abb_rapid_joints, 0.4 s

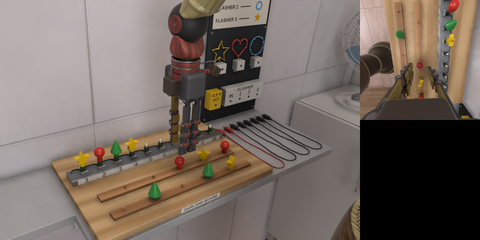R joints -25 20 26 98 0 36 -78, 529 235 109, 0 1 -100, 98 22 0, 40. Torso joints 251. Camera -124 525 518, 82 -36 -45, -38 -92 5
MoveAbsJ [-25.0,20.0,26.2,97.5,0.4,35.8,-78.0], vmax, fine, tool0;
g_MoveTo 40.4;
Set_torso [250.6];

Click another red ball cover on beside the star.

MoveAbsJ [-25.2,20.3,26.3,97.4,0.1,35.8,-77.7], vmax, fine, tool0;
